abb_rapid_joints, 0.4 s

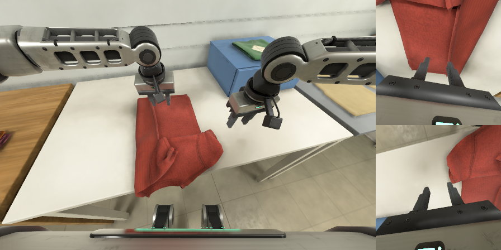R joints 103 50 -103 126 88 -79 60, 376 -161 902, 13 4 -99, -26 97 0, 43. L joints 97 31 -98 103 81 -81 78, 475 100 901, 24 2 -97, -9 100 0, 43. Torso joints 349. Base. Head 0 52. Camera 116 0 1215, 62 0 -78, 0 -100 0
T_ROB_R: MoveAbsJ [102.7,50.2,-102.8,125.7,87.9,-78.8,60.3], vmax, fine, tool0;
T_ROB_R: g_MoveTo 43.4;
T_ROB_L: MoveAbsJ [96.6,31.3,-97.9,102.9,80.9,-81.5,77.7], vmax, fine, tool0;
T_ROB_L: g_MoveTo 43.0;
Set_torso [348.7];
Set_base [0.0,0.0,0.0];
Set_head [0.0,51.6];

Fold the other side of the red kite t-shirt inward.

T_ROB_R: MoveAbsJ [102.7,49.8,-102.8,125.4,87.9,-78.9,60.3], vmax, fine, tool0;
T_ROB_L: MoveAbsJ [96.6,31.6,-97.9,103.1,80.8,-81.3,77.6], vmax, fine, tool0;
Set_base [0.0,0.0,-5.5];
